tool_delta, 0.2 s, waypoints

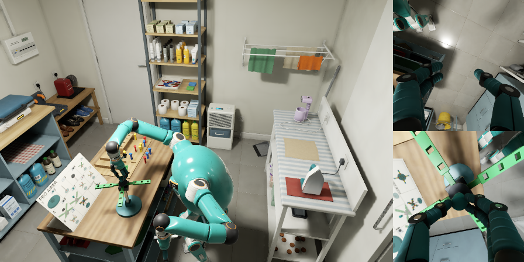R -476 1095 1067, 0 100 1, 92 0 -40, 22, tips 0 -20 145, 12 18 146, -12 19 146. L -164 1159 633, -1 100 -1, 13 -1 -99, 59, tips 0 39 145, 12 -37 146, -12 -37 146. Base. Camera 2201, -1 58 81, 100 2 0

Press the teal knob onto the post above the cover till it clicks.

R501500504500500500485t500506498i500495498m500495499 L500500500500500500501t500500500i500500500m500500500 B500500500
